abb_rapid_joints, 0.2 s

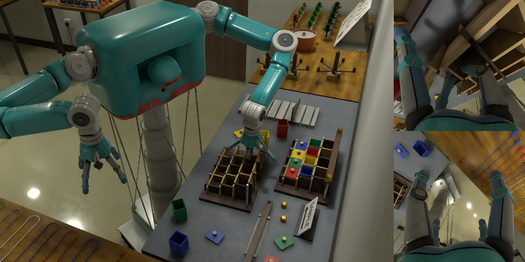R joints 34 86 -23 128 -85 98 26, 328 -384 330, -1 -1 -100, -91 -41 1, 126, tips 0 -73 123, 72 0 123, 0 72 123, -72 0 123. L joints 69 41 -94 99 -105 66 14, 388 168 85, -5 2 -100, 47 -88 -4, 13, tips 0 13 123, 95 0 110, 0 -13 123, -91 0 113. Torso joints 531. Base. Camera 1079 -621 1045, -62 48 -62, 65 76 -5
T_ROB_R: MoveAbsJ [34.1,86.1,-23.0,128.1,-84.8,98.2,25.5], vmax, fine, tool0;
T_ROB_R: g_MoveTo 126.1;
T_ROB_R: Set_thumb [0.0,-72.6,123.2];
T_ROB_R: Set_index [72.4,0.0,123.3];
T_ROB_R: Set_middle [0.0,72.5,123.2];
T_ROB_R: Set_ring [-72.4,0.0,123.3];
T_ROB_L: MoveAbsJ [68.6,40.9,-94.3,99.5,-105.3,65.9,14.4], vmax, fine, tool0;
T_ROB_L: g_MoveTo 13.5;
T_ROB_L: Set_thumb [0.0,13.5,123.0];
T_ROB_L: Set_index [94.6,0.0,110.1];
T_ROB_L: Set_middle [0.0,-13.4,123.0];
T_ROB_L: Set_ring [-90.5,0.0,113.5];
Set_torso [531.4];
Set_base [0.0,0.0,0.0];

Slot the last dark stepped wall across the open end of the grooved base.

T_ROB_R: Set_thumb [0.0,-72.5,123.2];
T_ROB_R: Set_index [72.3,0.0,123.3];
T_ROB_R: Set_middle [0.0,72.3,123.3];
T_ROB_R: Set_ring [-72.3,0.0,123.3];
T_ROB_L: MoveAbsJ [69.6,41.9,-93.7,100.9,-104.4,66.8,14.6], vmax, fine, tool0;
T_ROB_L: g_MoveTo 18.3;
T_ROB_L: Set_thumb [0.0,16.0,123.1];
T_ROB_L: Set_index [95.3,0.0,109.1];
T_ROB_L: Set_middle [0.0,-16.0,123.1];
T_ROB_L: Set_ring [-93.7,0.0,110.9];
